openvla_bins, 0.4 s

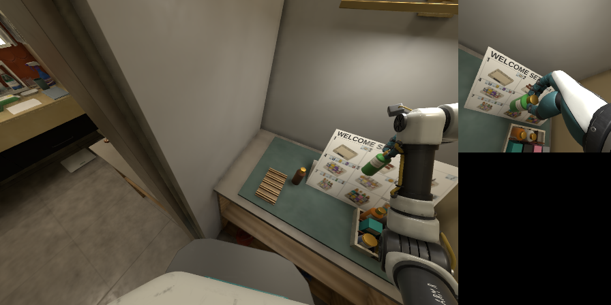R 543 1 517, 0 67 74, 68 -55 49, 17, tips 15 29 124, 25 60 126, 7 63 125, -10 43 56, -22 42 51. Base. Camera 718, 0 -66 -75

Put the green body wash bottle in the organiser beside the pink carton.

127 128 128 128 128 128 7 128 128 128 128 128 128 128 128 128 128 128 128 128 128 128 129 128 92
